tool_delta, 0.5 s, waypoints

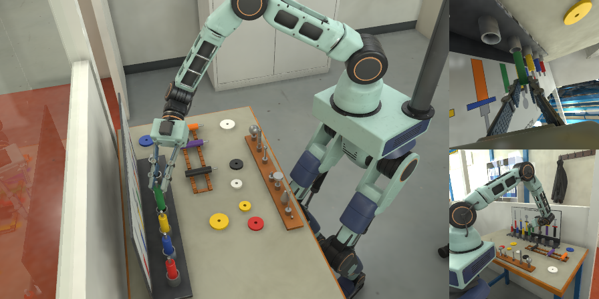R -213 808 768, -17 42 -89, 98 -1 -19, 20. Base. Camera 946, -3 67 74, 100 4 0

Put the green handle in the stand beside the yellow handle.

R520499508500500499480 B500500500
